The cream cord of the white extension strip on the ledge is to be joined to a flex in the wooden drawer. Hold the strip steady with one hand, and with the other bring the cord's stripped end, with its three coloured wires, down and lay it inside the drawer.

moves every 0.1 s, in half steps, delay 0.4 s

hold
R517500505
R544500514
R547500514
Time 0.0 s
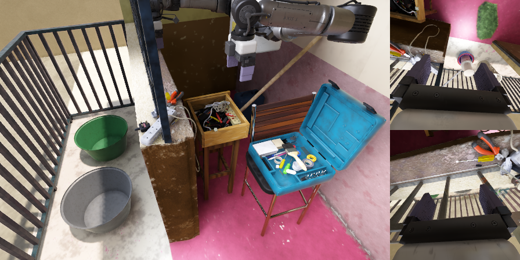C543 R445596517500600500528500404094e457565597 L528583413500600499527499404094e608551420

R526500508
hold
R500500500
hold
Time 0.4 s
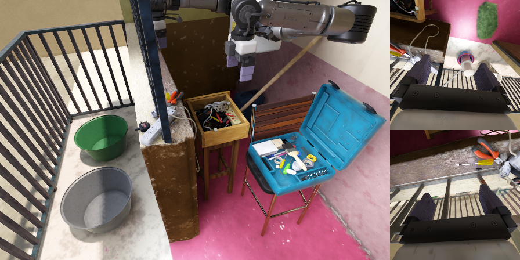C543 R451596519500600500528500404094e457565599 L528583413500600499527500404094e608551420

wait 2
B500502499
B500507497
B500515494
B500524490
B500533487
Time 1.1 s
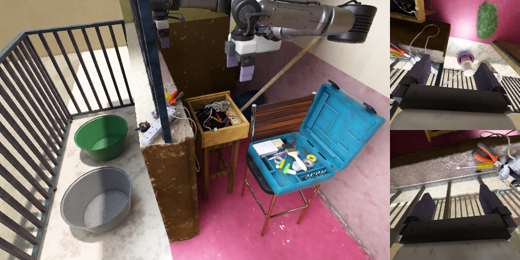C543 R452596520500600500528500404094e457565600 L528583413500600499527499404094e608551420

B499540484
B499546482
B498552479
B497558476
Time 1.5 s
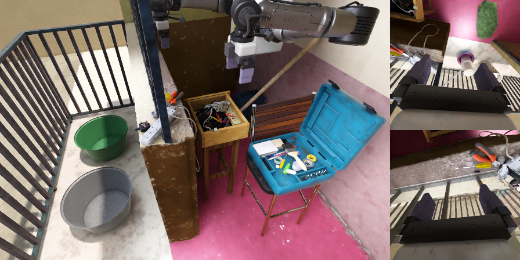C543 R453596517500600500526500404094e459565597 L527583410500600499526500403094e608551414

B496564474
B494568473
B492571472
B491573471
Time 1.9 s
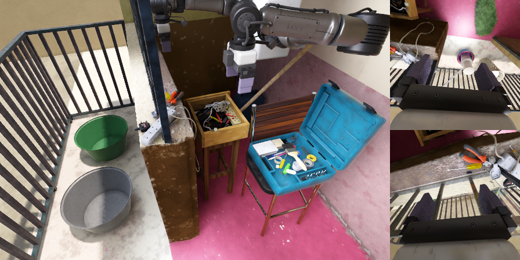C543 R456596505500600500521500402094e466565585 L524583394500600499521500402094e605551395

B490575470
B488575469
B486574469
B484573470
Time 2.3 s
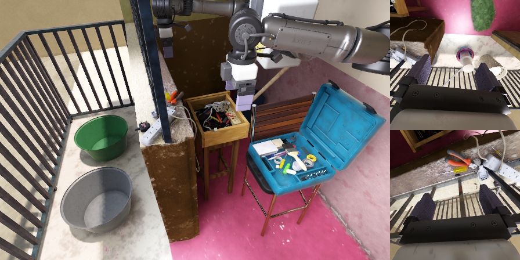C543 R460596491500600500515500401094e477565567 L521583375500600499514499401094e602551367

B483571471
B483568472
B483564473
B483558475
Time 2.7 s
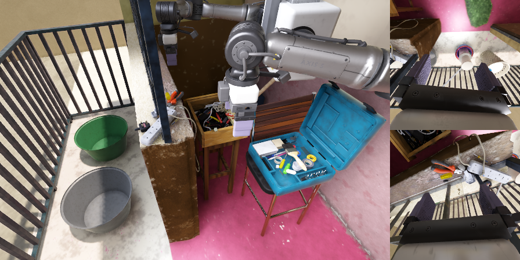C543 R468596470500600500505500400094e490565547 L517583349500600499505499400094e597551337

B483553478
B484547480
B485540483
B487533486
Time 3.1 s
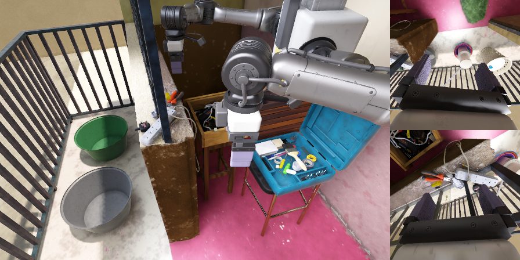C543 R475596452500600500497500400094e503565528 L514583328500600499496499400094e593551309

B490526489
B493519491
B496511495
hold
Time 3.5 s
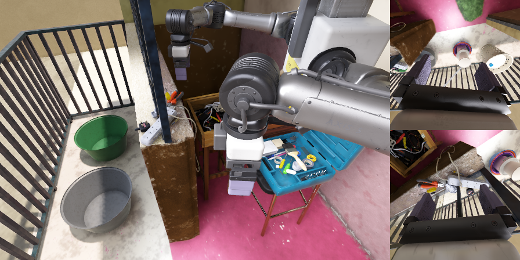C543 R480596441500600500492500400094e514565513 L513583315500600499491499400094e590551290

hold
hold
hold
hold
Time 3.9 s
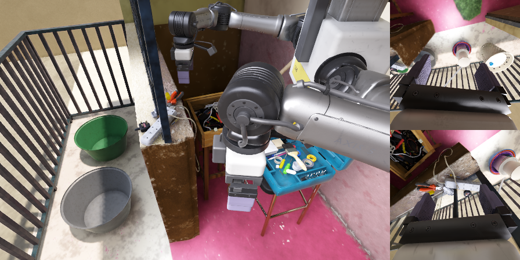C543 R483596434500600500488500401094e518565507 L512583307500600499488499401094e589551282

R500502500 L500514500500496500500
R497506500 L497532500501492499500
R496510502500498500500 L496560502503488497500
R496512502 L493582502503482494500
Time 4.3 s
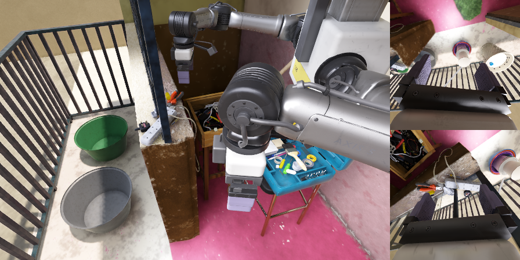C543 R483596435500600500489500401094e518565507 L512583307500600500488500401094e589551282

R494516503500496503500 L489602506503478494500
R492520503 L482610511504474493500
R490524502500496503500 L468606522504474493500
R489528503500496503500 L456596533504476493500
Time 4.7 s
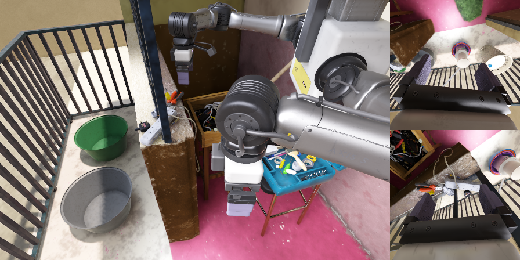C543 R483597435500600500489500401094e518565507 L512589307501600500493500400094e589553282

R489528503500494503500 L446574543503478494500e424682511
R487528505500496503500 L441552549503478494500e418656530
R489530503500496503500 L430528558503478494500e405604543
R486534503500494503500 L419516567503478494500e399564550
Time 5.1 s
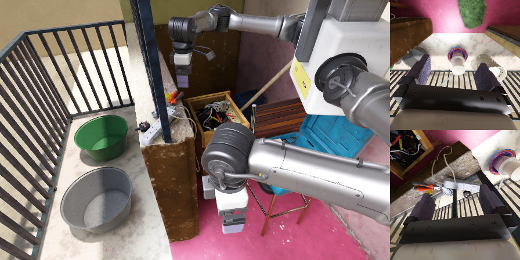C543 R481601435499600500491500400094e518567507 L508610310505600503510503401094e582563280

R485538505499492504500 L411506575503476494500e394534555
R483540503499492504500 L408502578503474494500e393512559
R483542503499494504500 L408500575504474493500e402496559
R483542503500494503500 L409500577504474493500e409482560
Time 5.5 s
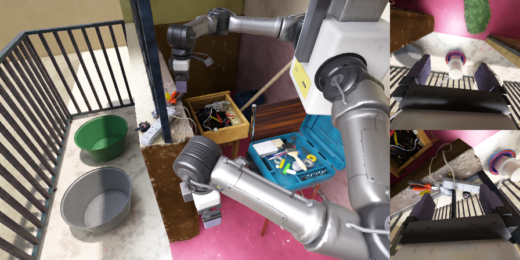C543 R479607436497600500495500400094e518571508 L496622319509599507526505404094e565594285

R483542506502494504460 L408500575503474494500e412478565
R485542505500492506460 L409500577504474496500e416476570
R485542505499492504460 L409500577505474494476e418480579
R483540503499494504460 L411502578505474494500e424488588
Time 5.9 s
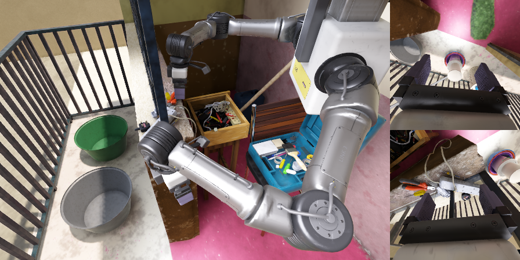C543 R476614436494600499499499400094e517575508 L480623333512599511541505409094e544598297

R483540503500494503460 L412506582504474496500
R486538503500494503466 L423514589504474496500
R487536505500494503500 L433520596505474494500
R487532505499494504500 L447530601504474493500
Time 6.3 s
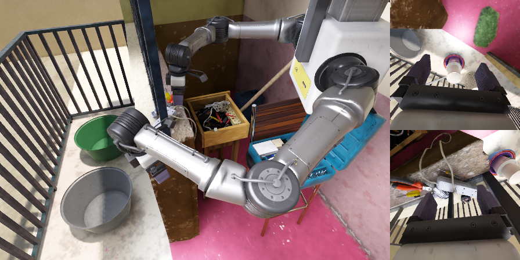C543 R472624437491600499505500400081e518579508 L459623350515598516559505420094e526594312

R489528503499494504500 L461536606504474493500
R490526502500496503500 L477546610505472494500
R493522502501496501500 L491548606504474496500
R493518502 L499546598504476496500
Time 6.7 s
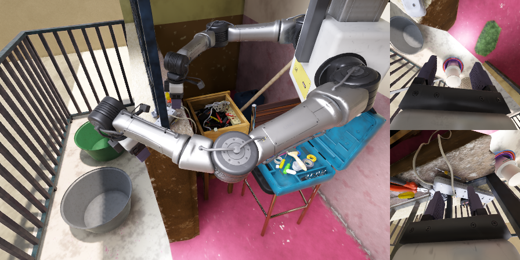C543 R469632438489599499509500400045e518583508 L443625368515596522573504432070e512593333

R494514503500498503500 L503538582504480496500e494518541
R496510502 L503528558503486497500
L503518535501492499500
R499502499
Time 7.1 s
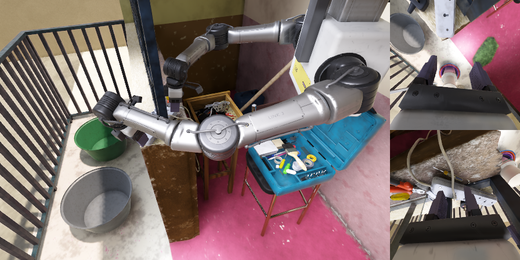C543 R467637439487599498513500401038e518586508 L437633390516595527585501447070e507596350

hold
hold
hold
R494504500499498499500 L502512504
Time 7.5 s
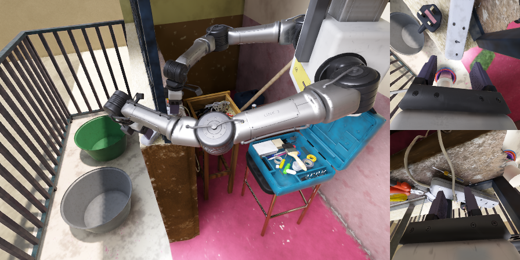C543 R466639439486599498514500401038e518587508 L438639403515594530590500456070e506599357

R489510498 L505526510
R483516498500500497500 L508542515
R481520496 L509548517
R480522498501500496500 L506544514500498500500
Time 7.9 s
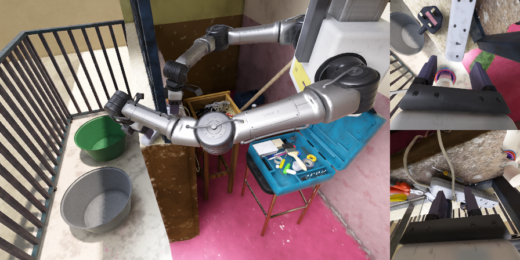C543 R466639439486599498514500401038e518587507 L438639404515594531590500457070e506599357

R482522499 L506536511500498500460
R484518499501500496500 L505528510500500500460
R489516498500500494500 L503524508500500500460
R493514499500500494500 L502514504
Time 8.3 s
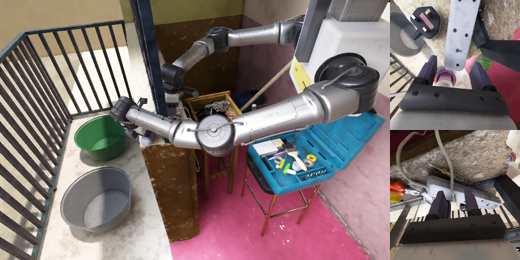C543 R463643438488599498514500401038e518589505 L439648407515594531590500456070e507603359

R496512499500500494500 L501506501
R496510499501500496500 L500500500500500500460
R496510499501500496500 L500500500500500500460
L500500500500500500490
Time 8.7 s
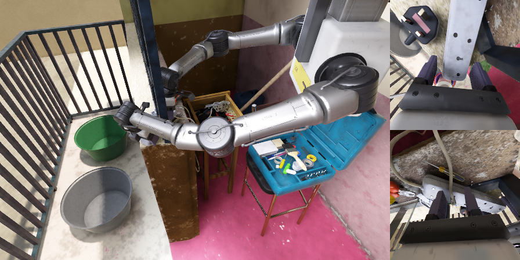C543 R460646438491600498514500401038e517591500 L440653408515594531590500457070e507606360

R500504500500500497500 L500500500500500500490
R500502500 L500500500500500500490
R500502500500500500462
hold
